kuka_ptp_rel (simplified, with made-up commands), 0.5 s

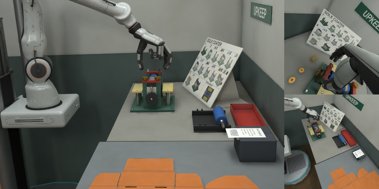R joints -16 -4 119 -22 35 11, 578 147 172, 0 -1 -100, 100 10 0, 95, tips 21 8 177, 34 124 178, 9 125 178, -14 57 94, -31 56 84. Torso joints 441. Base. Camera 670 -1569 532, -9 96 -28, 100 8 -5

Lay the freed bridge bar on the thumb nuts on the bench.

PTP_REL {A1 0.09, A2 1.39, A3 1.70, A4 -0.36, A5 -3.53, A6 2.37}
